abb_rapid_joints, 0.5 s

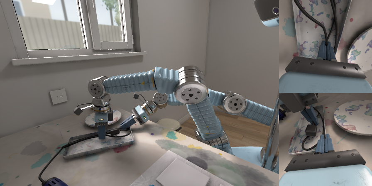R joints -81 78 5 36 33 31 133, 82 613 22, -26 85 -45, 95 30 0, 6. L joints -1 -23 -73 82 -26 75 -151, 13 697 22, 6 15 -99, 96 25 9, 6. Torso joints 254. Camera -481 493 348, 96 5 -28, 3 -100 -7
T_ROB_R: MoveAbsJ [-81.3,77.6,5.2,35.8,32.9,31.4,133.5], vmax, fine, tool0;
T_ROB_R: g_MoveTo 5.7;
T_ROB_L: MoveAbsJ [-1.2,-22.5,-72.6,82.2,-26.1,75.2,-151.0], vmax, fine, tool0;
T_ROB_L: g_MoveTo 5.5;
Set_torso [254.4];

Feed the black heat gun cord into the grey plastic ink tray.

T_ROB_R: MoveAbsJ [-81.3,77.8,5.3,35.9,32.9,31.5,133.4], vmax, fine, tool0;
T_ROB_R: g_MoveTo 6.8;
T_ROB_L: MoveAbsJ [-0.8,-22.8,-72.0,82.6,-26.7,74.1,-151.6], vmax, fine, tool0;
T_ROB_L: g_MoveTo 4.8;
